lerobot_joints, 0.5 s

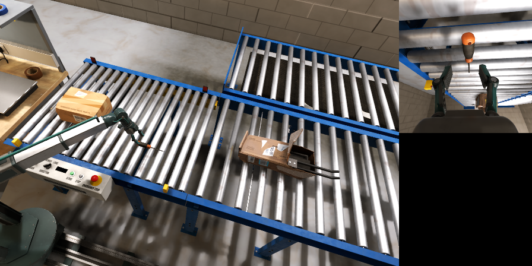R joints -33 92 209 213 -20 -77 -124, 880 443 871, 39 -15 -91, 36 93 0, 58. Torso joints 560. Base. Camera 1125 -457 2176, 10 58 -81, 99 -6 8
{"j1.pos": -32.8, "j2.pos": 91.8, "j3.pos": 209.1, "j4.pos": 212.6, "j5.pos": -20.3, "j6.pos": -77.4, "j7.pos": -124.3, "grip.pos": 60, "t1.pos": 559.8, "forward.pos": 0.0, "left.pos": 0.0, "turn_left.pos": 0.0}

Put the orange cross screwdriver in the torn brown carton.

{"j1.pos": -32.6, "j2.pos": 87.3, "j3.pos": 215.5, "j4.pos": 218.9, "j5.pos": -20.4, "j6.pos": -72.7, "j7.pos": -124.0, "grip.pos": 60, "t1.pos": 559.8, "forward.pos": -0.2, "left.pos": 0.1, "turn_left.pos": 0.0}
